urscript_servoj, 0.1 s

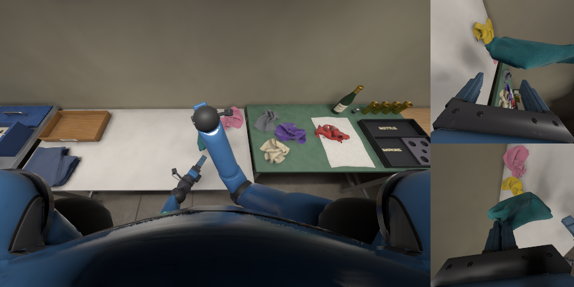R joints -41 22 126 -22 -107 -87, 514 54 473, 69 13 -72, -65 -34 -68, 7. L joints -16 -30 103 108 -10 140, 416 80 193, 88 -42 -23, 5 -40 92, 79. Torso joints 841. Base. Head 0 60. Camera 97 0 950, 50 0 -87, 0 -100 0
servoj([-0.7111, 0.3850, 2.1980, -0.3771, -1.8612, -1.5097]) # right
rq_move(235) # right
servoj([-0.2807, -0.5162, 1.7969, 1.8785, -0.1748, 2.4490]) # left
rq_move(41) # left
set_torso([0.841])
set_base([0.000, 0.000, 0.0000])
set_head([0.0008, 1.0480])

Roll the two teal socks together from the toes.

servoj([-0.7045, 0.3904, 2.2046, -0.3560, -1.8681, -1.6051]) # right
servoj([-0.2879, -0.5184, 1.7907, 2.0061, -0.1697, 2.4899]) # left
